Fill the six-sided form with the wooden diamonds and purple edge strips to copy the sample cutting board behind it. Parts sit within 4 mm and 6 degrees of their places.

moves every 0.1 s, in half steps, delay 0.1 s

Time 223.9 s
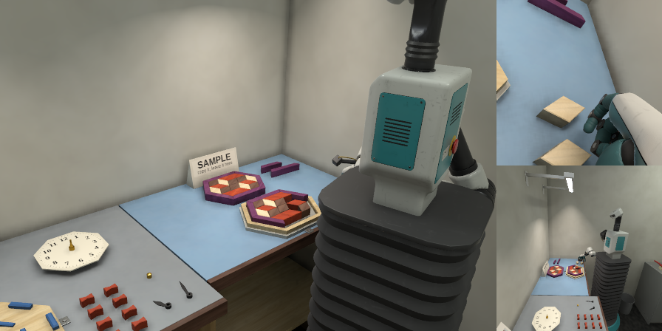C523 R589669585500600500486500599029t516516607i516578607m507544574r490540566l479539559e656631512

R496528498
R497530499
R497524499t500505500i500495501
R497516499
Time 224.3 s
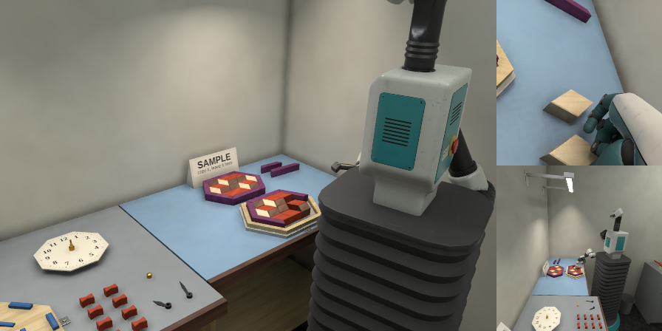C523 R589675585501600500485500599028t516517607i516577607m507544574r490540566l479539559e654631510

hold
Rt501503500i501495500
Ri501495500
Ri501495500
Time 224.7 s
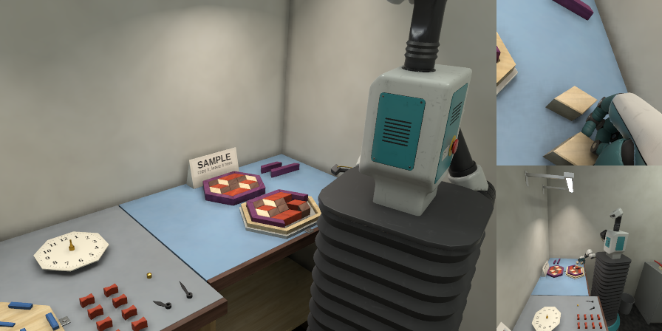C523 R589676585501600500485500599020t517522607i517570608m507544574r490540566l479539559e654631509

R497498499t500498499i500499499
R497496499t499501499i500497498m500500499r500500499l500501499
R497482499t500504498i501496497m500500497r500500497l500500497
R497466499t500506499i501495498l501500497
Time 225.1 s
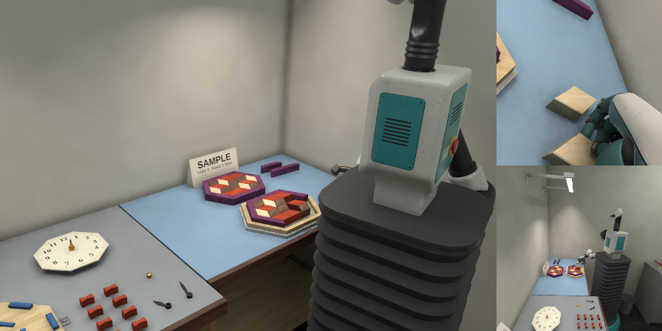C523 R589675585501600500485500599020t516521606i517569607m507544573r490540565l479539558e654631509

R495452499500498500500t501506499i501494499m500500497r500500497l501500497
R493446500500496500500m500500497r500500497l501501497
R486448499500488500500i501493498m500500497
R476458498499478498500t500506498m500500497r500500497l500500498
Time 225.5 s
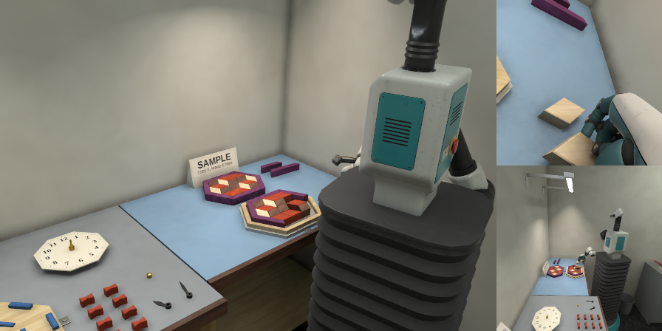C523 R588664585500600500479500598019t517523607i517569608m507544568r490540561l479540554e655631513

R463470496499462498500m500500497r500501497l500500498
R452480493500452500500
R446486494500444500500m500500497r500501497l500501498
R443490494498442501500
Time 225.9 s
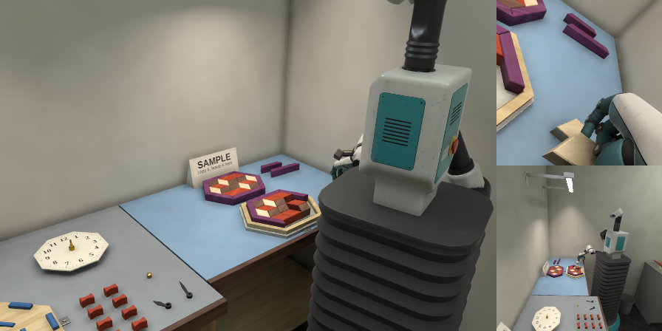C523 R580661584501600500452500588019t517523607i517569608m507544566r490541558l479540553e655632518

R443492494498442501500
R443494494499442503500m500501498r499501499l500501499
R443496494501442502500
R443498494500442500500
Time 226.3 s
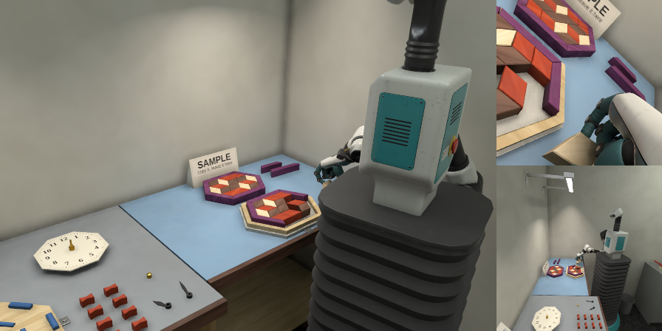C523 R569660583501600500421500561019t517523607i517569608m507545563r490542556l478541551e654632529

R440500493498442501500r500502499
R441500495498442501500
R443502494498442501500
R443504494500442500500
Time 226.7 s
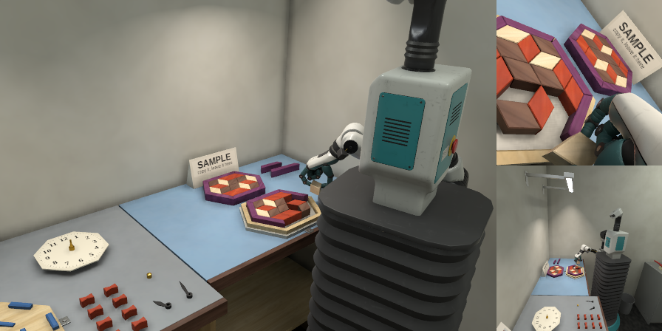C523 R556661582500600500402500519019t517523607i517569608m507545563r490543556l478541551e647634540

R445508493500444500500
R449510492498448501500
R460514495498460501500
R473514497500474500500
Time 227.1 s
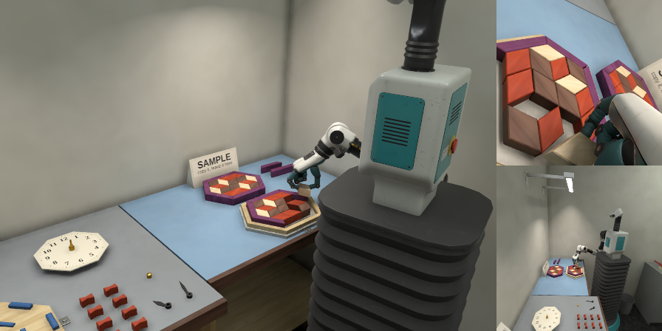C523 R548663581500600500401500489019t517523607i517569608m507545563r490543556l478541551e634637544

R486510496500486500500
R495504496
R501502497
hold
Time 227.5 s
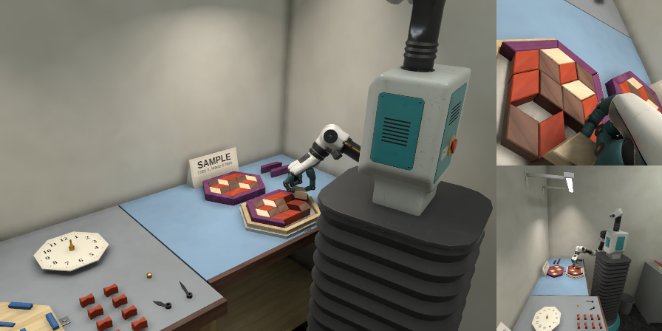C523 R547665581500600500402500483019t517523607i517569608m507545563r490543556l478541551e632638544

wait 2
R497498499
R498500501503498501500
R498504501503496501500
R499506498
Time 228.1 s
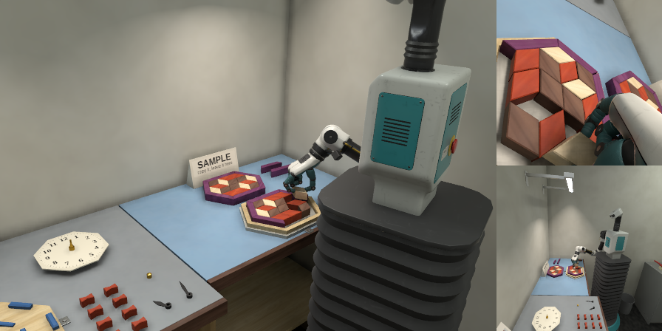C523 R547666582500600501402500481019t517523607i517569608m507545563r490543556l478541551e632638544

R499508498
R499510498
R497510499
R496508498
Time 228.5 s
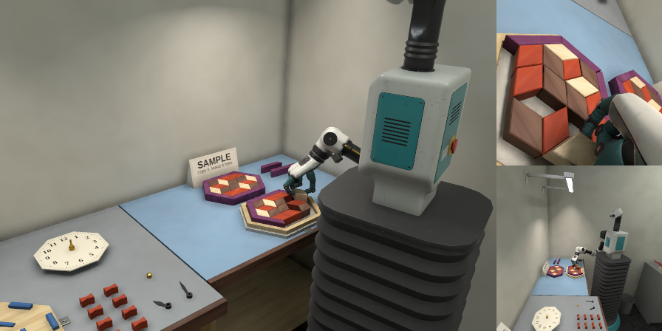C523 R547668582500600501402500481019t517523607i517569608m507545563r490543556l478541551e632638543

R496508498
R499508498
R499510498
R499510498
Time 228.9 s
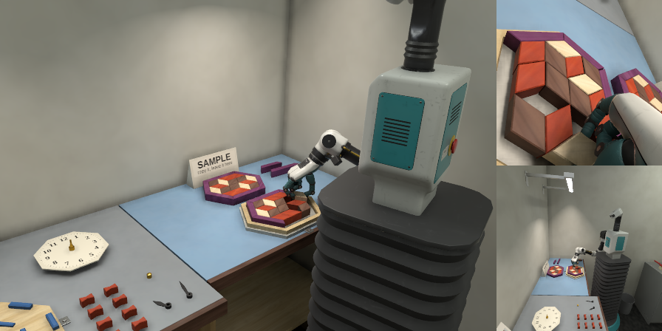C523 R546670582500600501402500481019t517523607i517569608m507545563r490543556l478541551e631638542

R499510498
R499508498
R497506499
R497504499
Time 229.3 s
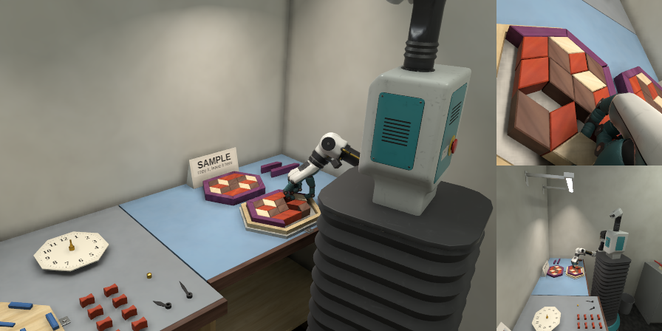C523 R546672581500600501402500481019t517523607i517569608m507545563r490543556l478541551e631639541

R497502499t500503499i501496499
R499502498t500500499i500499500
Rt500498500i500502500
Rt499495501i499504500
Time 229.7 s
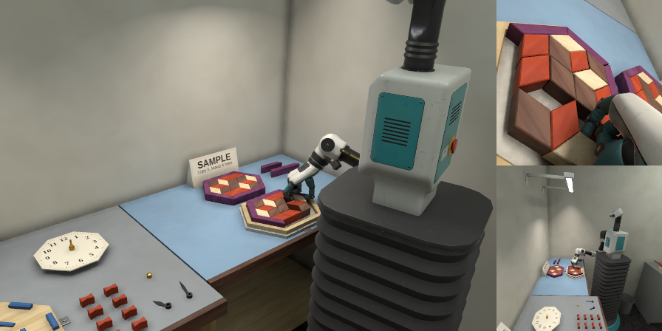C523 R546673582500600501402500481021t517522607i517571608m507545563r490543556l478541551e631639541

Rt498493501i499507500m500499503r500499502l500499501
Rt499495500i499506499m500499507r500496504l501497503
Rt500499499m500498507r500499505l501498505
R499496498i500501499m500499507r500499503
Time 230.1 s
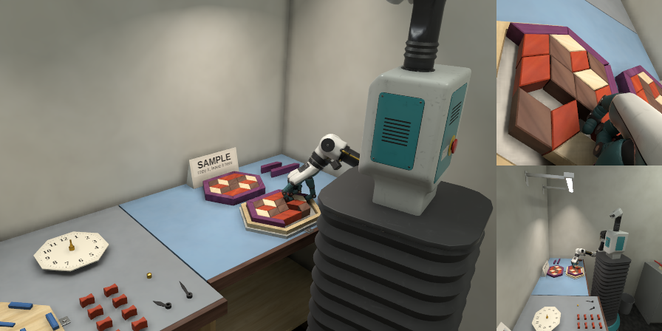C523 R546673582500600501402500481029t516516607i516577607m507543569r490541559l479539554e631639541

R497484499m500500505r500501505
R497470502500502500500i500499500l500501503
R491464521500510500500
R485466546500520500500t500505500i500495501m500500501r500499503l500500503
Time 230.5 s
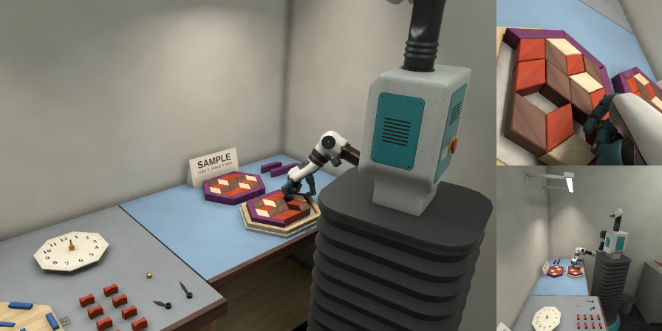C523 R546669583500600501401500483027t516517606i516576607m507543573r490541564l478540557e631638543

R477474580500532500500
R469482606500544500500i500495500
R464486621500550500500i501495500
R463488623500552500500t501501500
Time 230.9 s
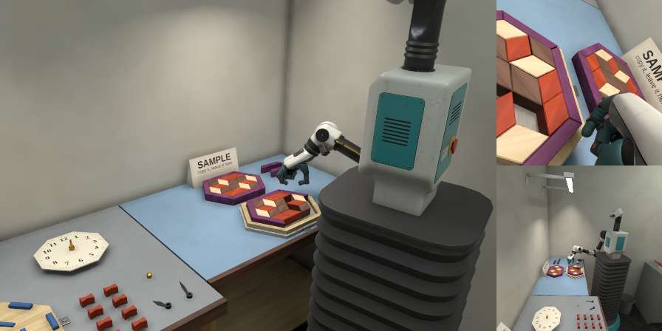C523 R541665603500600500401500511020t516522606i517571608m507543574r490540566l478539559e624636554

R466492624502552499500
R464496625502554499500t500499500i500498500
R464498625503554501500t500502499i501496498m500500499r500500499l501500499
R465500622503554501500t499500500i500499500m499500500r499500500l501500500
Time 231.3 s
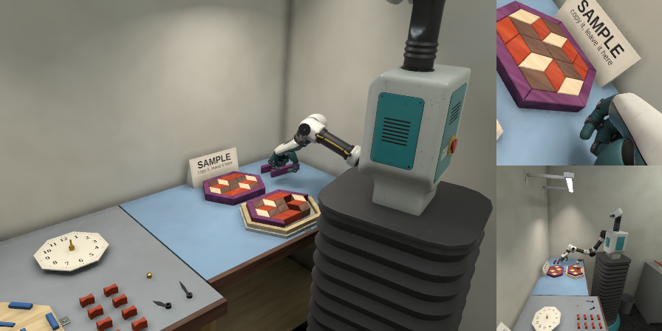C523 R533665632500600500414500551016t517523606i518566607m507543574r490540566l479539559e609632563

R466504621503552501500t500503499i500497499m500500499r500500499
R467506614500550500500t500501500i499501500m500500501r500500501l500500501
R473508597502542499500t501502500i500502500
R476510579503534501500
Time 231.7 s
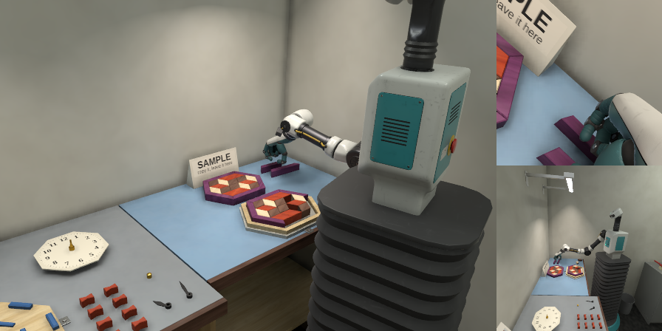C523 R528666653500600499432501574015t517525606i517567607m506543574r490540566l479539560e591623571

R483512551503524501500
R492510530503516501500
R496506509
hold
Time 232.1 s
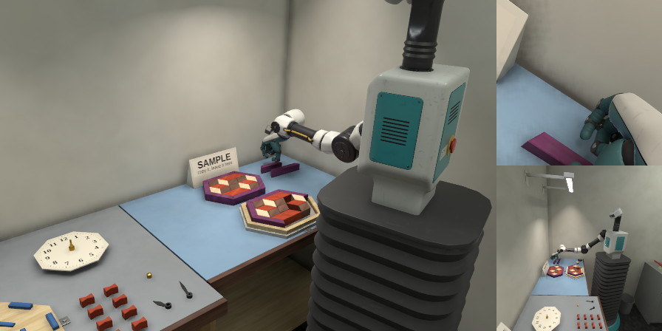C523 R526669661500600499442501581015t517526606i518568607m506543574r490540566l479539560e583617574

hold
R500496496502500499500
hold
hold
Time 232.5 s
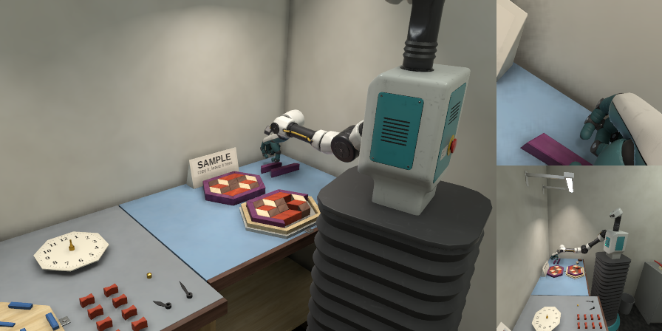C523 R525669661500600500442500581015t517526606i518568607m506543574r490540566l479539560e583617574

R501510497t500502500i500499500m500500499r500500499
R501522497t500504499i500496499m500500497r500500497l500500498
R501528497t500501500i500499500m500501500r500500499l500500499
R499522498t500503499i500497499m500500499r500500498l500500498
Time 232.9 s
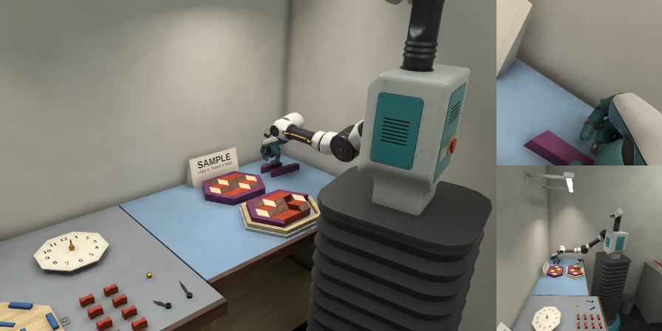C523 R525673661500600500442500581011t517528606i518566607m506543573r490540565l478539558e582616574

R501516497t500503501i500496501m500500502r500500502l500500501
R501506497t500499501
R501500497t500497501i501496501
Rt500499500i500499500
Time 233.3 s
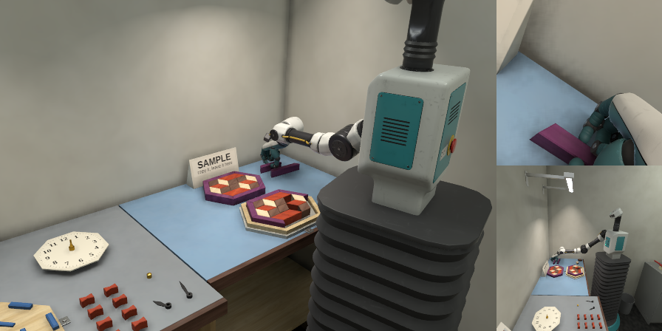C523 R525676661500600500442500581009t517528606i518562608m506543574r490540566l478539559e581616574

Rt500503499i500498499m500500499r500500499
Rt500507498i500496498m500500497r500500497l501500497
Rt501507497i501495497
Rt501506498m500500497r500500497
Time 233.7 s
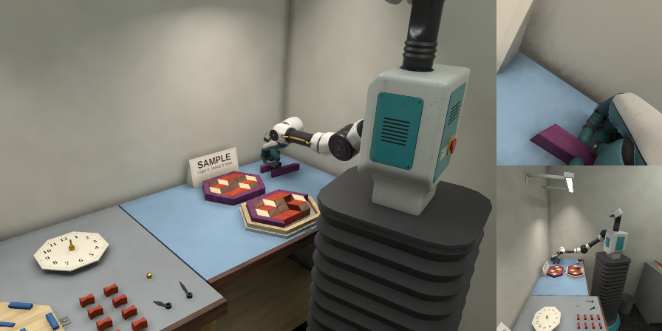C523 R525676661500600500442500581007t517531606i518561608m506543572r490540564l479539557e581616574

Ri501494497m500500497r500500497l501501498
R504494495m500500497l501501498
R504492495m500500497r500500497l500500498
Rm500500497r500500497l500500498
